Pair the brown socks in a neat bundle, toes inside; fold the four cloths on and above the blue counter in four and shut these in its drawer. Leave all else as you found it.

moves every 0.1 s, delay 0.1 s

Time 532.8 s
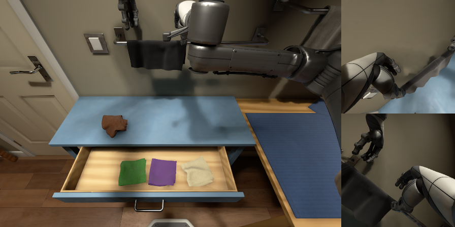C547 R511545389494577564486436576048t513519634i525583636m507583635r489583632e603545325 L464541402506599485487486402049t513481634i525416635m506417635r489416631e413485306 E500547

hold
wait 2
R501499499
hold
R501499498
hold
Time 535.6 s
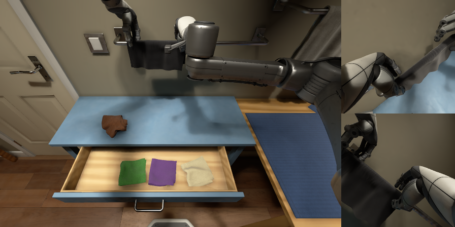C547 R511557399494577564486436576038t514524634i525578636m507578635r489579632e602552325 L464557400507599485487486402039t514477634i525422635m506422636r489421631e410488307 E500547

Rt500503500m500499500r500495500 Lt500495499
Rt501507499i500496500m500498500r500494500 Lt501492498i500503499m500502499r500504500
Rt500502500m500497500r500498500 L501499498t500498500i500502500m500503500
Rt500502500m500499500r500497500 Li500501500m500501500
Rt500506499i499496499m500498499r500496500 Lt500497500i500502500m500501500
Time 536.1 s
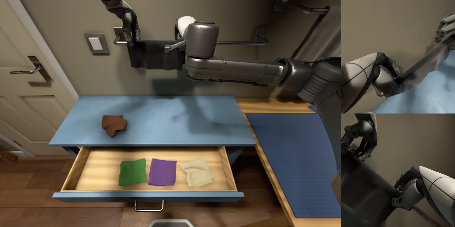C547 R511557399494577564486436576030t515528634i525574636m507575635r489574632e602552325 L465557400507599485487486402030t515471634i525425635m506425635r489425631e410488307 E500547

Rt500501500i500498500m500497500r500499500 Lt500499500i500501500m500502500r500502500
Rt500501500i500499500m500499500r500498500 Li500499500m500501500r500503500
Rt500504499i500497499m500499500r500497500 Lt500497500i500501500m500501500r500502500
Rt500499500i500499500m500498500r500501500 Lt500500501i500500501m500501500
Rt500501500i500499500m500499500r500499500 Lt500501500m501500500
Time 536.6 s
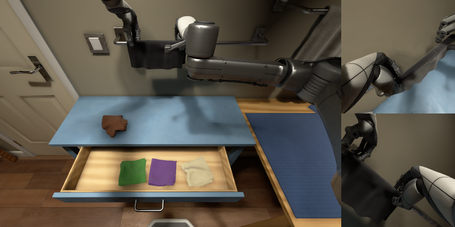C547 R511557399494577564486436576023t516532633i525570635m507573635r489569632e602552325 L465557400507599485487486402027t515469634i525426635m506426635r489428631e410488307 E500547

Rt500505499i500498500m500499500r500498500 Lt500497499i500502500m500502500
Rt500500501i500499500m500498500r500500499 Lt500498500m500501500r500501500
Rt499500500m500499500r500498500 Lt500501500r500502500
Rt500505499i500498500m500498500r500497500 Lt500498500i500503500m500501500r500505500
Rt501508498i500496499m500498499 Lt500493498i500506499m500502499
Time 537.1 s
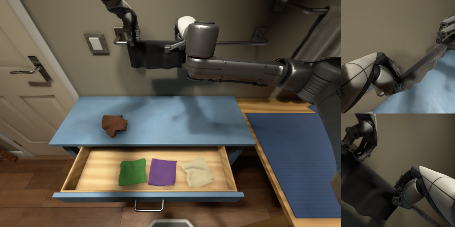C547 R511557399494577564486436576021t516532634i525569635m506571635r489568631e602552325 L465557400507599485487486402025t515469634i525428635m507428635r489429631e410488307 E500547

Rt500507498 Lt501492498r500503500
Rt500507498r500499500 Lt500501500i500501500m500502500r500498500
R500499499t500507498m500499500 Lt500499500m500500501r500501500
Rt500507498 Lt500494499i500503499m500501500r500502500
Rt500507498 Lt500493499i500504499r500503500
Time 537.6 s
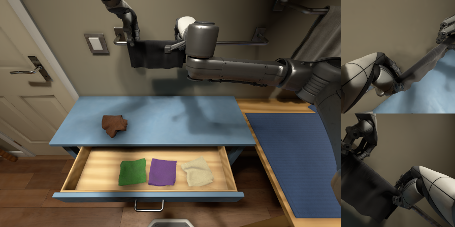C547 R511557399494577564486436576018t516534633i525567635m506568634r489565631e602553325 L465557400507599485487486402020t516467634i525432635m507430635r489433631e410488307 E500547

Rt500506498 Lt500493498m500502499r500502500
Rt500506498 Lt500493498
Lt500493498i499504499r500501500
Rt500507499 Lt500493498
Rt500507499 Lt500493498
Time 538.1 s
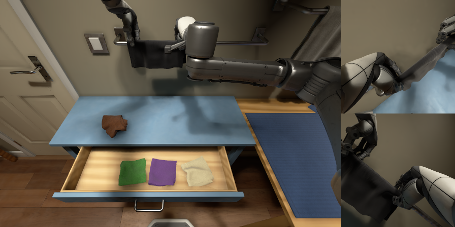C547 R511557399494577564486436576018t516534633i525567635m506568634r489565631e602553326 L465557400507599485487486402017t516466634i525432635m506432634r489435631e410488307 E500547

Rt500507499 Lt500493498
Rt500507498i499496499r500499500 Lt500493498
Rt500507498m500499500 Lt500493498
Rt500507498 Lt500493498
Rt500507498 Lt500493498
Rt500507498 Lt500493498
Rt500507498 Lt500493498
Rt500507498 Lt500493498
R500498498t500507498 L500498499t500493498
Rt500507498 L500497499t500493498
R500497497t500507498 L500496499t500493498
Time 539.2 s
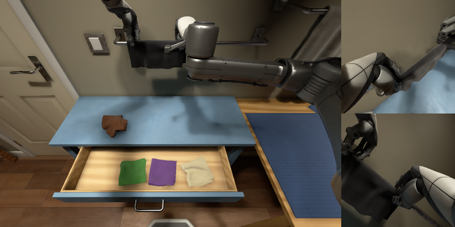C547 R511557399494577564486436576018t516534634i524567635m506567634r489564632e602553325 L465556400507599485487486402017t516466634i524432635m506432634r489436631e410488307 E500547

R500496497t500507498 L500496499t500493498
R501496497t500507498 L500496499t500493498
R501497497t500507498 L500496499t500493498
R500497498t500507498 L500497500t500493498
R500498498t500506499 L500497500t500493498
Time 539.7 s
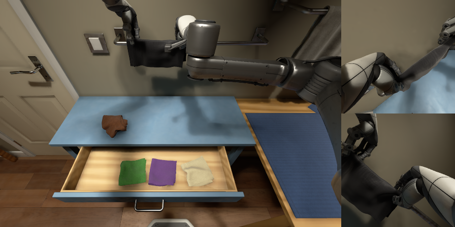C547 R511555398494577564486436575016t516535633i524567635m506567634r489564632e602552326 L465555400507599485487486402017t516465633i524432635m506432634r489436631e410488307 E500547

R500498498t500506499 L500497500t500493498
R500498498t500505499 L500497500t500494498
R500498498t500505499r500499500 L500498499t500495499
R500498498t500505499 L500498499t500496499
R500498498t500504499 L500498499t500496500
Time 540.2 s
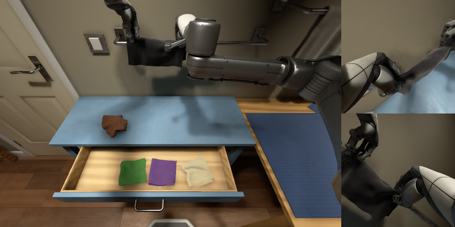C547 R511555398494577564486436576012t517538633i524565634m506567634r489564632e602552326 L464554400507599485487486402013t517462633i524435634m506432634r489436631e410488307 E500547

Rt500504499i500498500m500499500 L500498499t500497500
Rt500503499 Lt500497499
Rt500503499r500499500 Lt500497499i500502500m500501500r500501500
Rt500503499i500499500m500499500 Lt500497499
Rt500503499 Lt500498500
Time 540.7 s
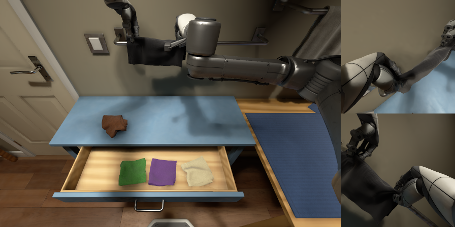C547 R511554397494577564486436576009t517540633i524563634m506566634r489563631e602551326 L464553400507599485487486402010t517460632i524436634m506432634r489436631e410488307 E500547

Rt500503500 Lt500498500r500501500
Rt500503500 Lt500497499m500501500
Rt500503499r500499500 Lt500497499i500502499r500501500
Rt500503499i500498500m500499500 Lt500497499m500501500
Rt500503499 Lt499498500i500502500
Rt500503499
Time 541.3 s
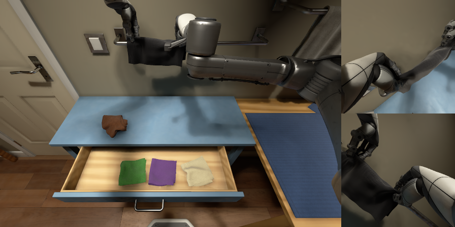C547 R511554397494577564486436576007t517541633i524563634m506565634r489562631e602551326 L464553400507599485487486402008t517459632i524437634m506434634r489438631e410488307 E500547

Rt500503499r500499500 Lt500498500
Rt500503499 Lt500497499i500502499m500501500r500501500
Rt500503499 Lt500497499i500503499m500502500r500502500
Rt500503499 Lt500497499
Rt500503499 Lt500497499
Rt500503499 Lt500497499
